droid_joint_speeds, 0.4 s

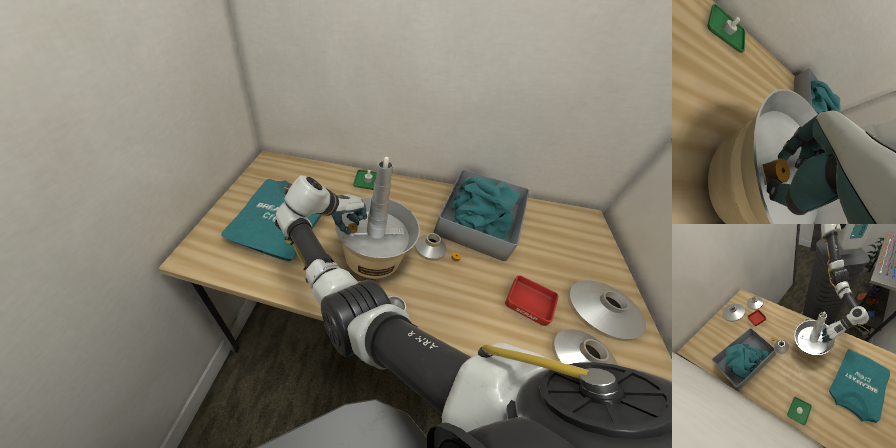R joints 42 -6 47 -52 -86 67, 581 -300 145, -19 -23 -95, 42 -90 13, 12, tips 15 27 124, 16 65 125, 7 44 73, -10 40 65, -21 39 58. Torso joints 446. Base. Head -23 46. Camera 69 -34 750, 64 -27 -72, -39 -92 0

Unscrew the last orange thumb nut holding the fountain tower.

[-0.63, 0.07, 1.11, 0.52, 0.81, -1.84, 1.00, 0.000, 0.014, -0.005, 0.001, -0.015, -0.005, 0.000, 0.001, -0.006, 0.000, 0.000, -0.006, 0.002, 0.003, -0.003, 0.000, 0.000, 0.000, 0.000, 0.00, 0.00]
